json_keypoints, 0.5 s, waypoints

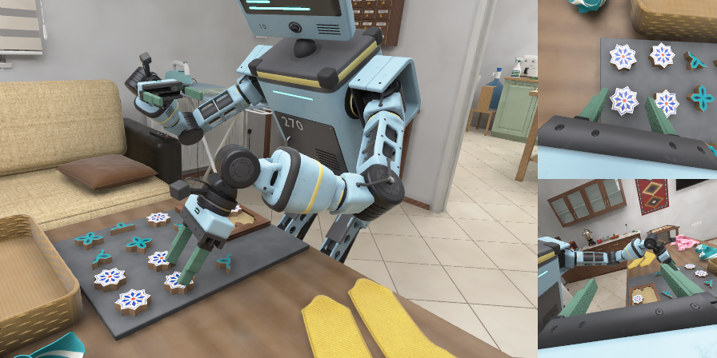R 506 -79 283, -8 99 -7, 100 7 -6, 110. L 711 295 52, 51 -10 -85, -19 -98 0, 65. Base. Camera 975 820 442, -62 -70 -35, -76 65 6
{"right": {"points": [515.4, -198.3, 291.0, 441.5, -83.6, 286.6, 570.9, -74.2, 278.6]}, "left": {"points": [649.9, 306.5, 154.4, 703.4, 253.1, 52.0, 719.2, 336.3, 51.9]}, "base": [0.0, 0.0, 0.000]}

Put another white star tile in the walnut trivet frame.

{"left": {"points": [652.2, 309.4, 138.0, 705.2, 255.7, 35.6, 721.7, 338.7, 35.6]}}
